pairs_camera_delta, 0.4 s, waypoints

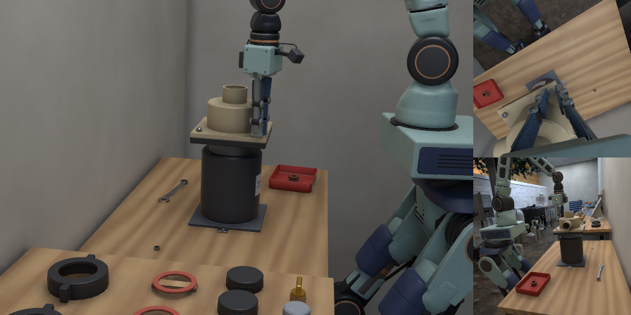R 51 -68 1380, -5 96 29, -36 25 -90, 20. Camera 571, 4 -96 -28

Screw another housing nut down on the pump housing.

position x=+0 y=+0 z=+0 rotation rx=+0.0 ry=+0.0 rz=+0.1 grip=-20
